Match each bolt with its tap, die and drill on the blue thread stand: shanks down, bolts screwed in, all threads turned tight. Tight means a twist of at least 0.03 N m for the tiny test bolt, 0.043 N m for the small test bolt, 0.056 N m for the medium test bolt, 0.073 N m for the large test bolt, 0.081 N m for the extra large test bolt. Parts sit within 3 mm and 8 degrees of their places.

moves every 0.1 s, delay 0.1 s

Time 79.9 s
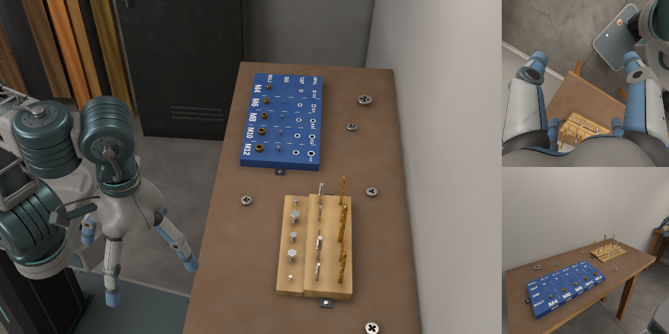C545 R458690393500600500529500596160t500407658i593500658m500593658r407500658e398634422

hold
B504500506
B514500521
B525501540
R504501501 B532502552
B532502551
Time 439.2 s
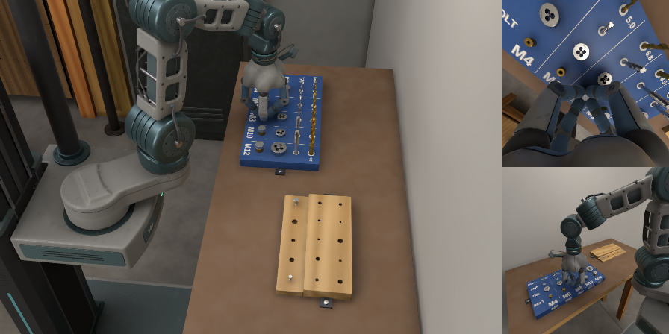C545 R510733532499600500494500400008t500486657i514500657m500513657r487500657e463635488

R500500500500513500500t500499500i501500500m500501500r499500500
Rt500497500i503500500m500503500r497500500
Rt500496499i504500499m500505499r496500499
hold
Rt500498500i502500500m500503500r496500500
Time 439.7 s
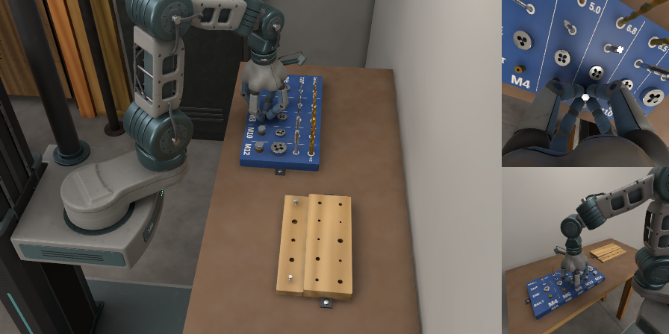C545 R510733532500600500455500411014t500483657i517500657m500517657r484500658e462635489

Rt500498501i502500501
R500500500500496500500m500501501
R500500500500477500500
R500500500500456500500m500501500
R500500499500445500500e508501490
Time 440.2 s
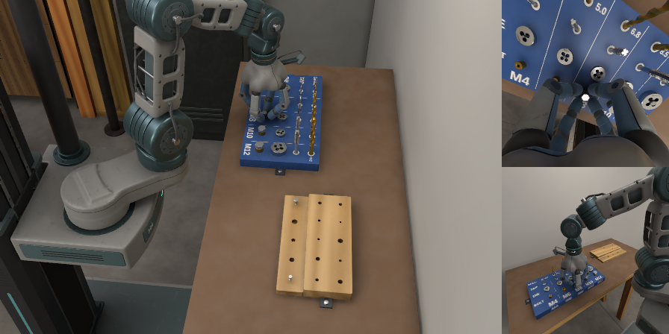C545 R510733532500600500460500408020t500480657i520500657m500520657r480500658e463635489

R500500499500443500500
R500499499500443500500
R500499501500443500500
R500500501500443500500
R500500500500442501500
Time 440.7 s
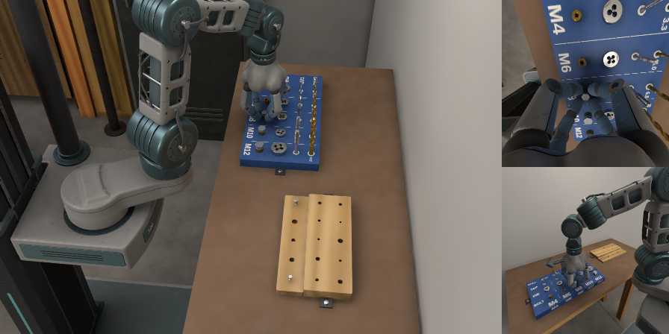C545 R510733532500600500555499417021t500480657i520500657m500520657r480500658e466636485

R500500500500442501500
R500500500500443500500
R500500499500444500500
R500500499500443500500
R500500500500443500500
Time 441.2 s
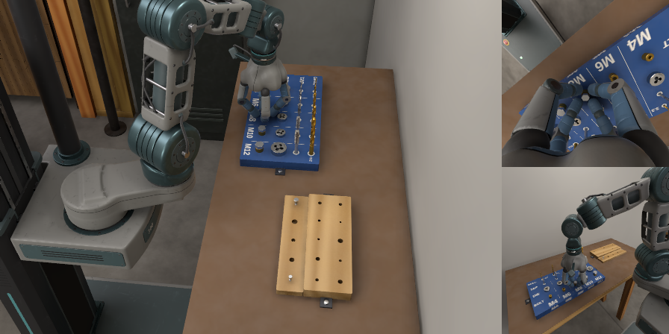C545 R510733532500600500599500517021t500480657i520500657m500520657r480500658e469636482

R500499500500443500500
R500499500500443500500
R500500500500443500500
R500500500500443500500
R500500500500443500500
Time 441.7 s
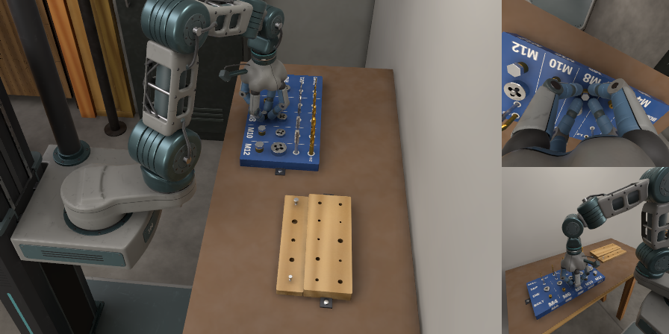C545 R510733532500600500534500594021t500480657i520500657m500520657r480500658e470637480

R500500500500443500500
R500500500500443500500
R500500500500443500500
R500499500500443500500
R500500499500443500500
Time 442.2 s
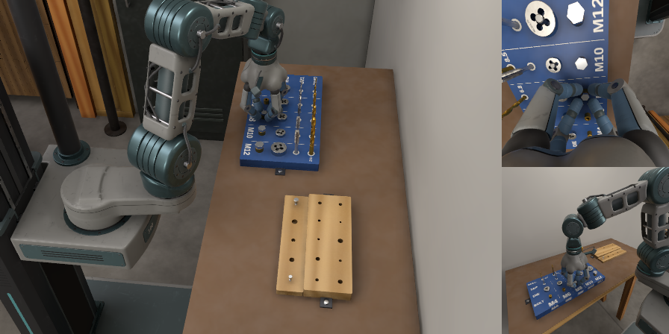C545 R510733532500600500436500577021t500480657i520500657m500520657r480500658e472638479

R500500500500443500500t500505500i495500500m500495500r505500500
R500500500500443499500
R500500500500446499500t500505500i495500500m500495500r505500500
R500499499500466500500t500505500i495500500m500495500r506500500
R500499500500487500500t500499500i499500500m500495500r501500500
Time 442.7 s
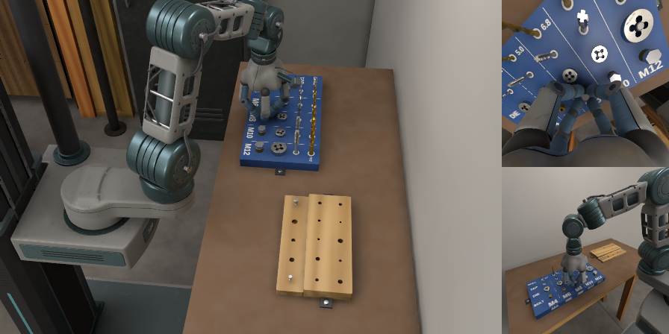C545 R510733532500600500401500485013t500484658i516500658m500516657r484500658e473639478

Rt500503498i496500497m500497498r505500497
Rt500507496i488500494m500490494r512500493
Rt500513493i481500489m500484490r519500489
R500500500t500513493i480500488m500482489r520500488
R500500500500504500500t500508496i486500493m500488494r514500493
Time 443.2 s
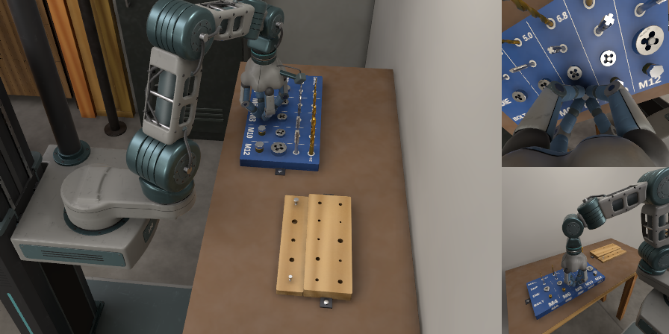C545 R510733532500600500404500473008t500486657i514500657m500514657r486500657e473639478

R500500500500523500500
R500500500500543500500i486500493
R500500500500553500500i485500492m500487493r515500492
R500500500500555500500t500510496i483500491m500485492r517500491
R500500500500556500500t500511494i481500489m500483490r519500489
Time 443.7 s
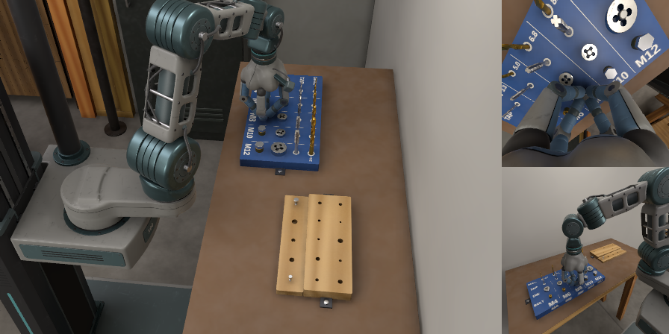C545 R510733532500600500401500515008t500487657i514500657m500514657r486500657e472638478

R500500500500556500500i480500489r520500489
R500500500500555500500t500511494
R500499500500555500500m500483490
R500499500501556500500
R500500500501556500500
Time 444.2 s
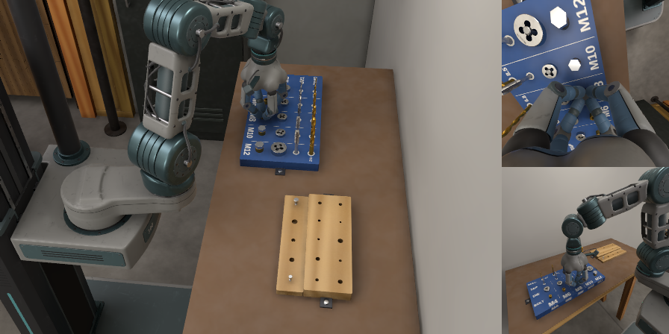C545 R510733532500600500470500595007t500487657i514500657m500513657r486500657e471638480

R500499500500555500500
R500499500500555501500
R500499500500556500500
R500500500500556500500e499499501
R500499500500555500500
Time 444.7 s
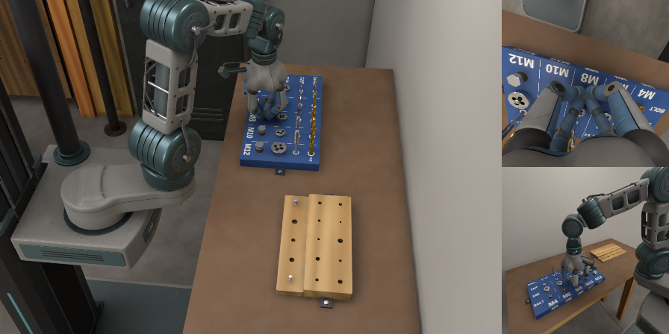C545 R510733532500600500565500576007t500487657i514500657m500513657r486500657e469637481

R500499500500555500500
R500499500500556500500
R500499500500556500500
R500499500501555500500
R500499500500555500500
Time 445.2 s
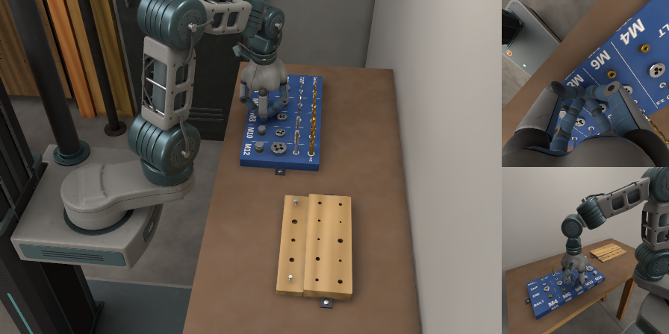C545 R510733532500600500599500484007t500487657i514500657m500513657r486500657e468636483

R500499500500555500500
R500499500500556500500
R500499500500556500500
R500499500500552500500
R500499500500533500500t500509495i483499490m500486492r517499490
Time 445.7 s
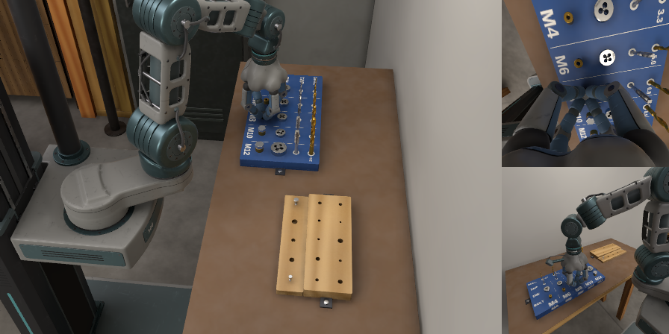C545 R510733532500600500539500408008t500487657i514500657m500514657r486500657e465636486

Rt500507496i486499492m500488493r513499492
Rt500508496i485499492m500487493r514499492
Rt500510496i484499491m500485492r516499491
Rt500511494i482499489m500483490r518499489
Ri481499489m500482490r519499489
R499499499500501500500t500511494
hold
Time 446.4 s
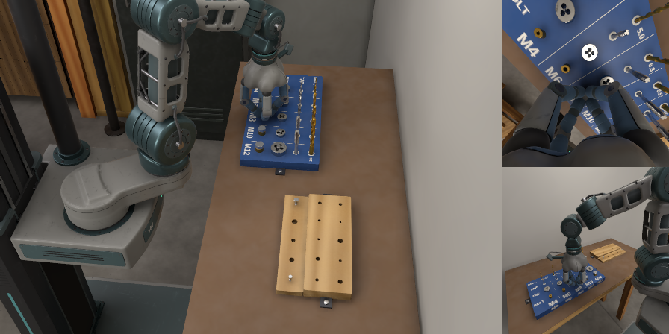C545 R510733532500600500511500401008t500487657i513500657m500514657r486500657e465636487

hold
Rt500508496i486500492m500486493r514500493
Rt500503499i495500498m500495498r505500498
Rt500499500i501500500m500501500r499500500
Rt500497500i503500500m500503500r497500500
Rt500496499i504500499m500504499r495500499
hold
Rt500498500i503500500m500502500r497500500
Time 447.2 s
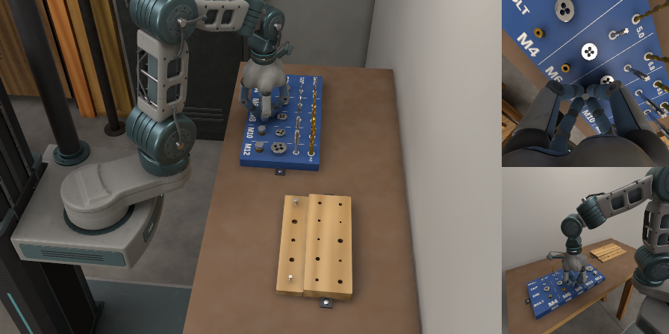C545 R510733532500600500510500401014t500484657i517500658m500517657r484500657e464635486

Rt500498501m500502501
Rr499500501
hold
Rt500499500i501500500r499500500
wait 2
R500492500
R500483499t500501500i499500500m500499500r501500500
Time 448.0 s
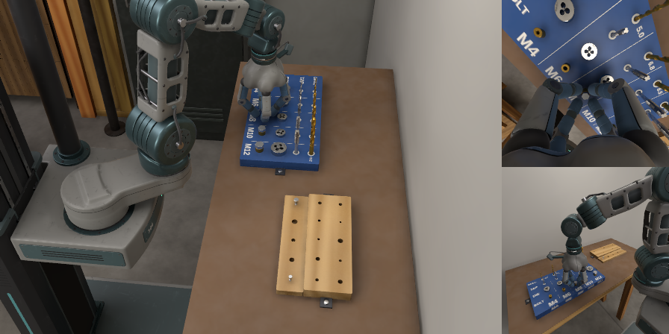C545 R510732532500600500510500401021t500480657i520500657m500520658r480500657e464635486

R497476491500498500500m500499500
R494474481500496500500m500499500
R491479466500493500500m500501500
R491486454500491500500m500501500
R494493447499490500500e482501460
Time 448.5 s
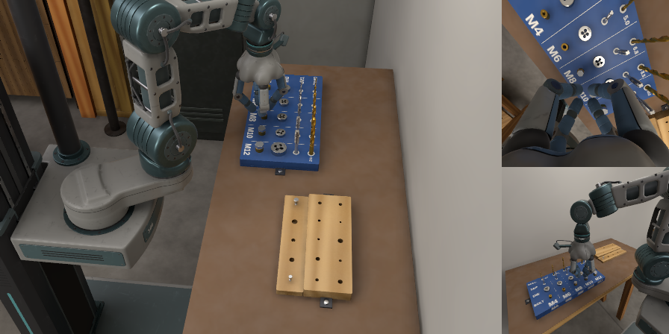C545 R507721522500600501518501402020t500480657i519500657m500519658r481500657e457634477

R499497445499488500500
R504500445499487501500
R507501446500487501500
R511502447500487500500
R515504447499487500500
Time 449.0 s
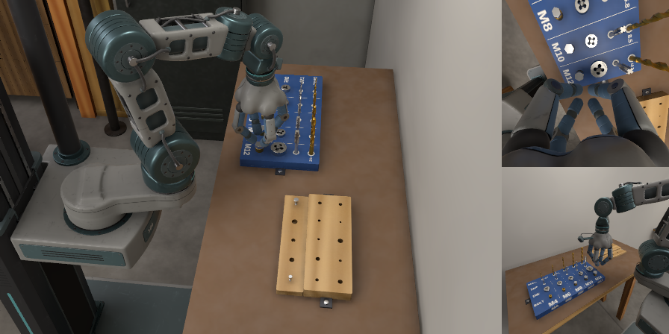C545 R509720493500600501539501408020t500481657i519500657m500520658r481500657e449635459

R520506450499487500500
R524508452499488500500
R528511455499489500500
R530515460500491500500
R526521472500493500500
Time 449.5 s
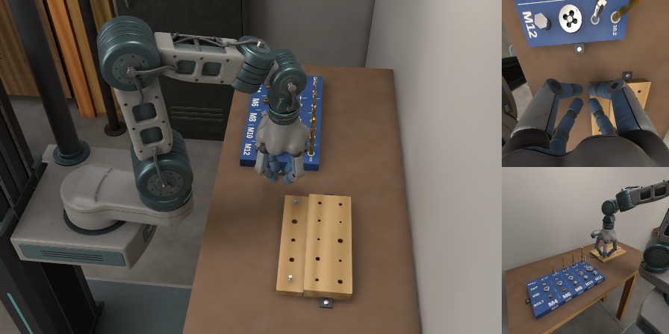C545 R521725468500600500558500419020t500481657i519500657m500520658r481500657e454634452

R518526484499495499500
R509523494499497499500
R502517499
R500509500
R500503501
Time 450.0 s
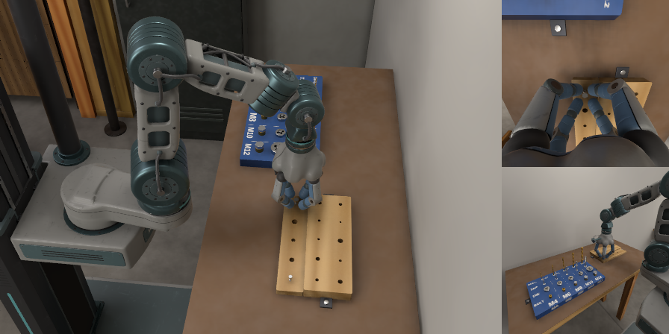C545 R527735461499600500563500423020t500481657i519500657m500520658r481500657e465635451

hold
hold
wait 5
R499501501t500505500i495500500m500495500r504500500
hold
Rt500505500m500495500r504500500
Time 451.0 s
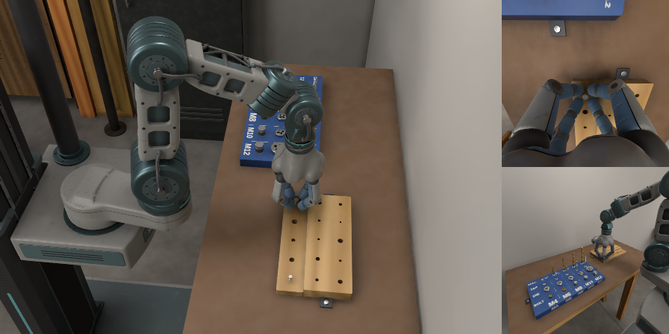C545 R527736462500600500563500423016t500483657i517500657m500518658r482500657e465635451

Rt500505500i495500500m500495500r504500500
Rt500505500i495500500m500495500r504500500
Rt500503500i495500500m500497500r504500500
Rt500502498i497500498m500495497r503500498
Rt500505496i492500495m500491494r508500495
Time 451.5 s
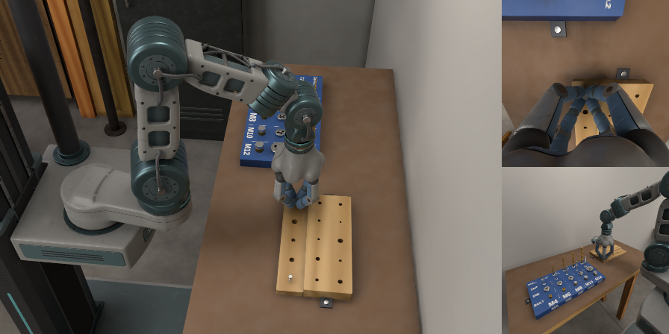C545 R527736462500600500563500423007t500488658i513500658m500514659r486500658e465635451

Rt500508495i488500492m500487492r512500493
hold
Ri489500494m500488494
hold
hold
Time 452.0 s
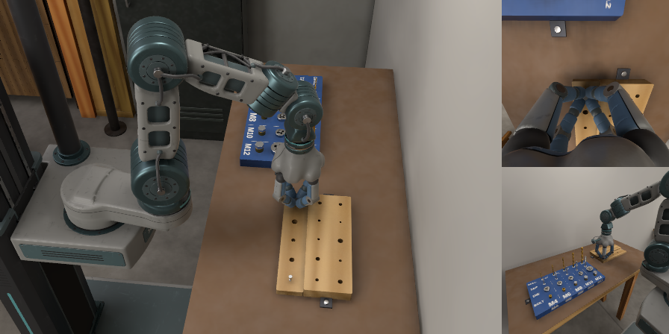C545 R527736462500600500563500423005t500488657i512500657m500513657r487500657e465635451

R500492500
R500482500500498500500
R500472501500491500500
R500467503500485500500
R499466506500482500500
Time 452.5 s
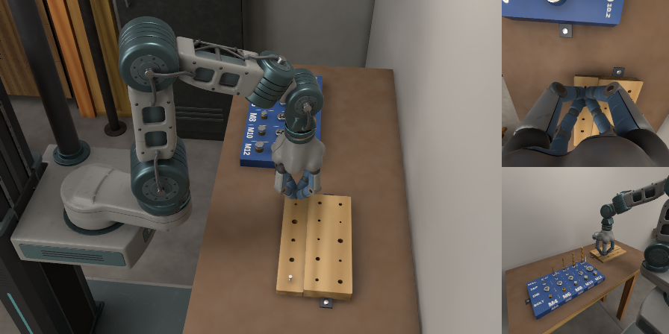C545 R527727462500600500570500428005t500488657i512500657m500513657r487500657e462634451

R498469509500482500500
R498473512500481500500
R497476515500481501500
R497479517500481501500
R497482518500481500500
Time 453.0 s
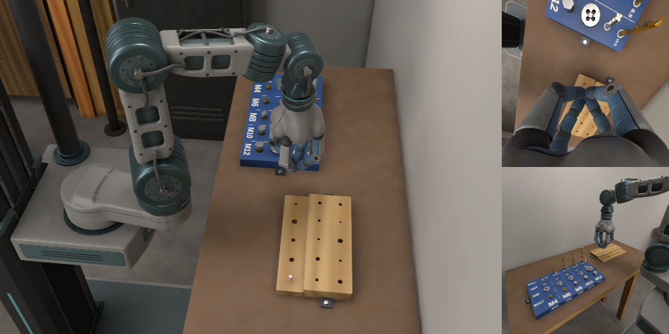C545 R526712468500600500590500456005t500488657i512500657m500513657r487500657e457634450

R497485519500481500500
R497487520500481500500
R496489520500481501500
R496490520500482501500
R497491520500481500500
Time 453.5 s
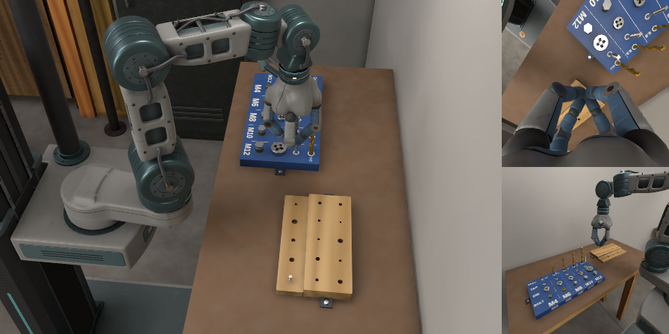C545 R524705478500600500599500490005t500488657i512500657m500513657r487500657e457634451

R497493519500481500500
R497493519500481500500
R496494520500481500500
R496494520500481500500
R496495519500482500500
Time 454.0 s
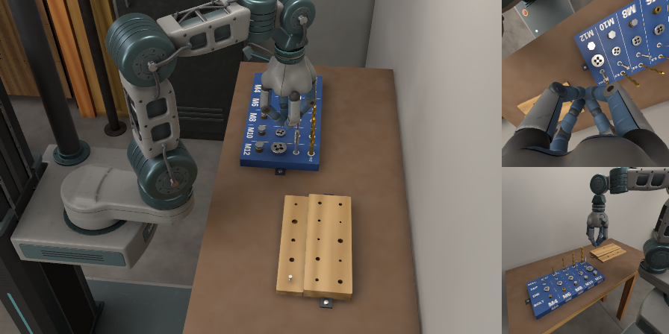C545 R522701489500600500597500525005t500488657i512500657m500513657r487500657e459634454

R497495519501481500500
R497496519501481500500
R497497519500481500500
R496497520500481500500
R496497520500482500500
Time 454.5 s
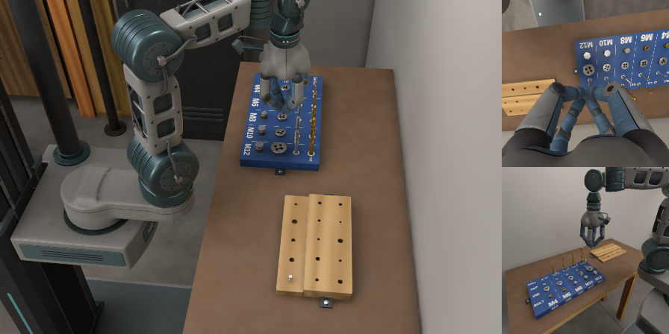C545 R520699499500600500582500557005t500488657i512500657m500513657r487500657e461634457

R497497519500482500500
R497498519500481500500
R496498520500481500500
R496498520500481500500
R497499519500481500500
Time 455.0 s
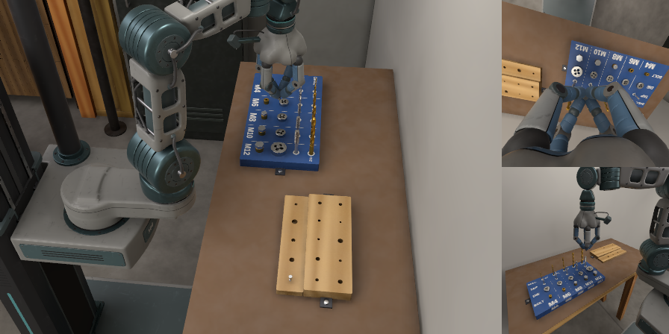C545 R518697510500600500558500581005t500488657i512500657m500513657r487500657e464634462

R497500520500481500500
R496500520500481500500
R496500520501481500500t500506497
R496500520501481500500
R496502520500482500500
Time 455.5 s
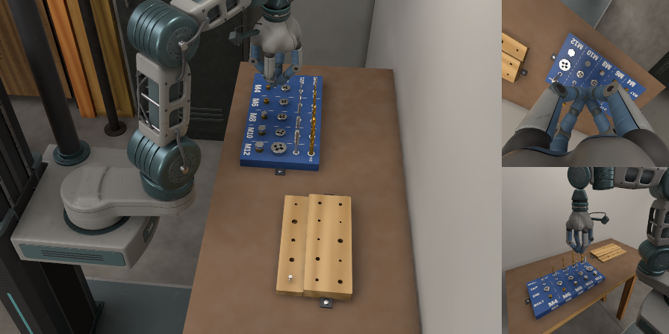C545 R516697520500600500526500597005t500488657i512500657m500513657r487500657e466635467

R496503521500482500500
R496504522500481500500
R497504521500481499500
R497506521500481499500
R496508522501481500500
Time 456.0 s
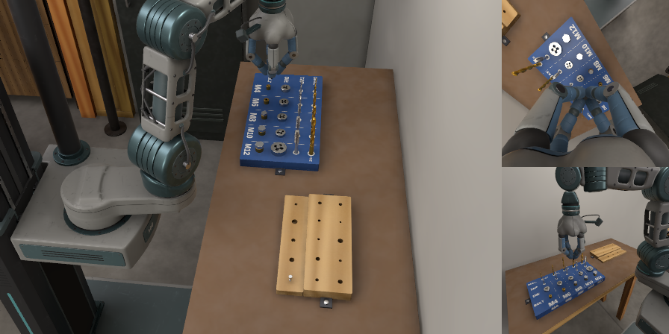C545 R514699532500600500492500600005t500488657i512500657m500513657r487500657e469636474

R496511521501481500500
R496514520500482500500
R496517519500481500500
R497521517500481500500
R498525514500481500500
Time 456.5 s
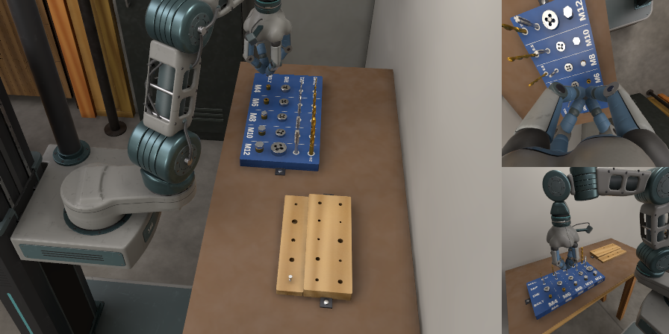C545 R512705542500600500461500592005t500488657i512500657m500513657r487500657e472638482

R498528511500482500500
R498531508501483500500
R499531504501484500500
R500525502500489499500
R500517501500494499500
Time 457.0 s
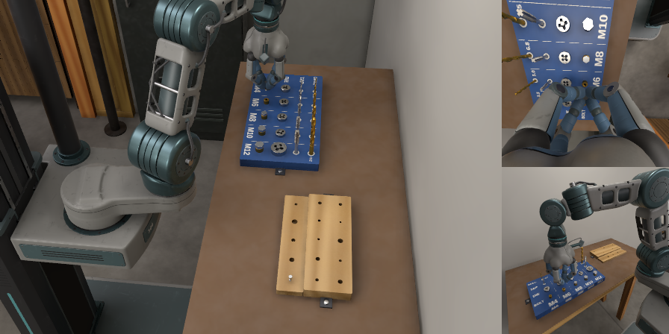C545 R511722547500600500432500573005t500488657i512500657m500513657r487500657e474641487

R499508500
R500502499
hold
R500500500
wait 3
R500501500
R500503500
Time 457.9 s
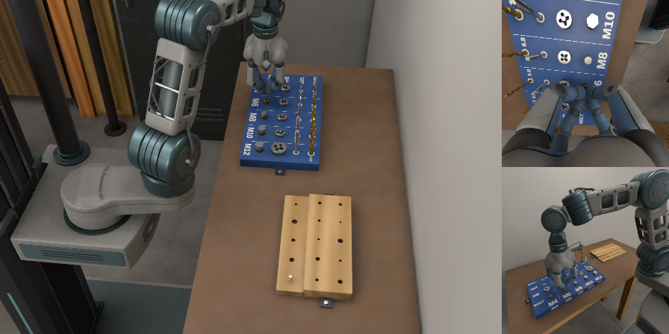C545 R511725547500600500429500571005t500488657i512500657m500513657r487500657e475641488

R500504500
R500505500500499500500
R500505499500497500500
R500506499500494500500
R500506500500493500500m499488494r512500493
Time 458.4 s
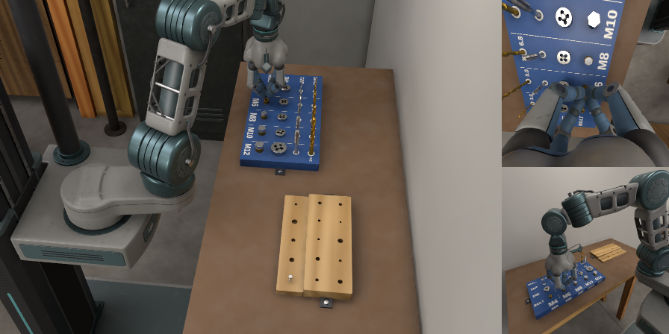C545 R511727547500600500428500569005t500488657i512500657m500513657r487500657e475642488

R500506500500493500500
R500505500500493500500
R500505500500493500500
R500506500500494500500
R500506500500494500500
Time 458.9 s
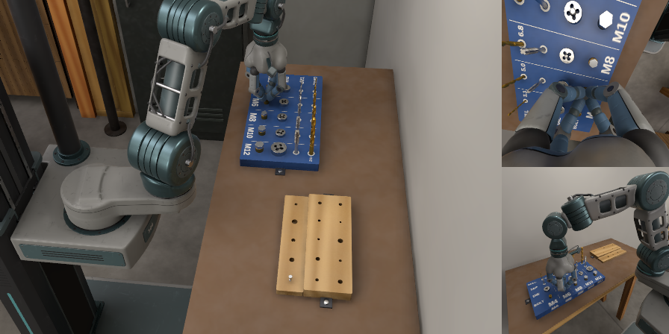C545 R511730547500600500420500559005t500488657i512500657m500513657r487500656e476642489

R500505499500493500500
R500504500500494500500
R499504500500496500500
R500500500500500500500
hold
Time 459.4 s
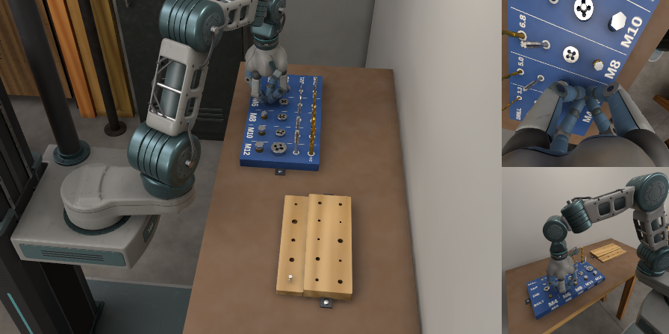C545 R512733547500600500414500551005t500488657i512500657m500512657r487500656e476643489

R499500500
hold
hold
hold
R499500500500504500500
R499500500500523500500t500508497i487500493m499487493r514500493
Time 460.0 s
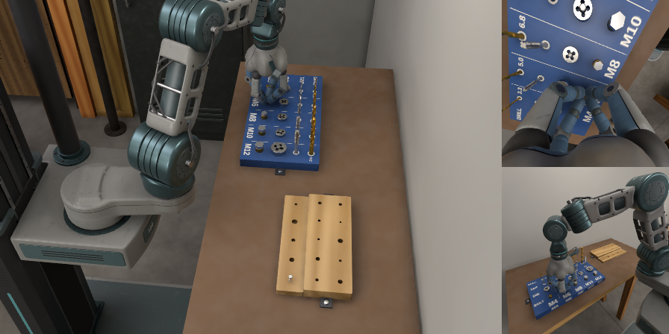C545 R512733547500600500414500552005t500488657i512500657m500512657r487500656e476643489

R499500500500544500500t500508496i486499492m499486492r514499492
R499500500500554500500
R499500500501556500500i486499492m499486492
R500500500501557500500r515499492
R500500500500557501500i486499492r515499492
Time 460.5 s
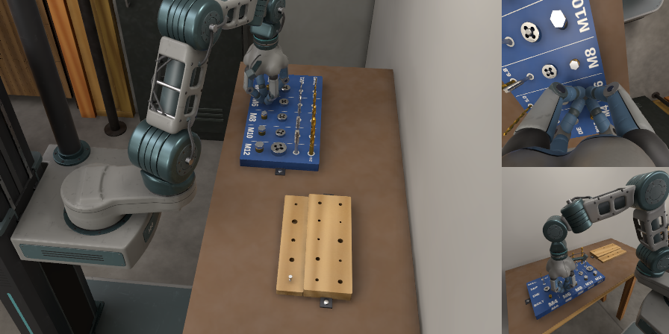C545 R511733547501600500471500596005t500488657i512500657m500512657r487500656e475642490

R500500500500556501500
R500500500500556500500
R499500499500556500500
R500500500500556500500
R500500499500556500500
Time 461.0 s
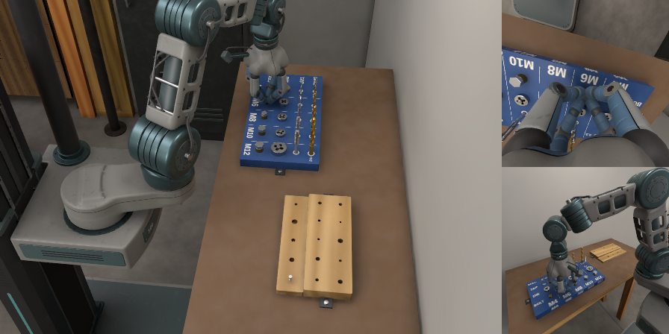C545 R511733547500600500567500574005t500488657i512500657m500512657r487500657e474641491

R500500499500556500500
R500500499500556500500
R500501499500557500500
R500500499500557500500
R499500499500556500500
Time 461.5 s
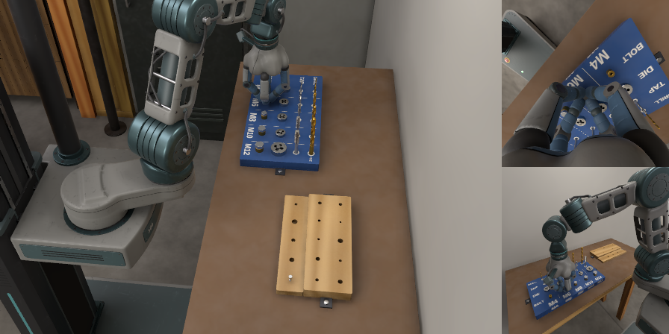C545 R511733547500600500598500481005t500488657i512500657m500512657r487500656e473640493

R499501499500556500500
R499501499500556500500e499499501
R499500499500556500500
R500501499500556500500
R499501499500556500500i485499492r514499492
